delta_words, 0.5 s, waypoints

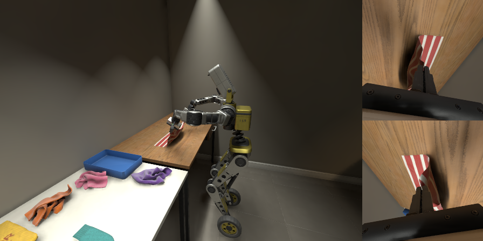R 14 468 1544, -53 83 -14, 83 48 -30, 2. L -99 458 1194, -33 84 44, -83 -48 29, 2. Base. Camera 1430, -1 29 96, 100 3 0

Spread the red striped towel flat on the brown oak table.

R right 43 down 46 near 16 tipaway 1 tipleft 3 L right 46 down 50 near 17 tipaway 1 tipleft 3 close 1 B500500500
